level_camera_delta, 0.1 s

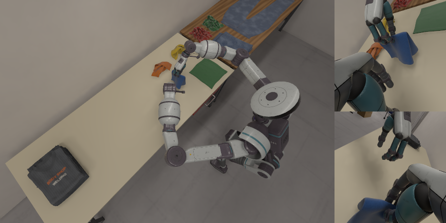R 128 1213 937, -3 100 -3, -70 -5 -71, 7, tips 21 46 152, 30 74 154, 6 74 154. L 54 1207 724, 0 100 -9, 4 -9 -100, 49, tips 21 -24 153, 30 -92 154, 6 -93 154. Base. Camera 2178, 2 90 43, 100 -2 0

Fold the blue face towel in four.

R500490500500500500493t501507498i500494498m500498499 L500500500500500500501t500500500i500500500m500499500 B500500500
